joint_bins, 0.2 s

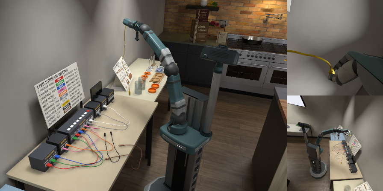R joints 95 12 48 22 -60, -13 -623 1670, -59 -78 -18, 65 -60 48, 2, tips 16 35 124, 16 59 125, 6 45 63. Torso joints 647. Base. Camera 1230 775 2043, -63 -61 -48, -70 71 3

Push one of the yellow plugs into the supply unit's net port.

127 128 128 128 128 2 128 128 128 128 128 128 128 128 128 128 115 128 132
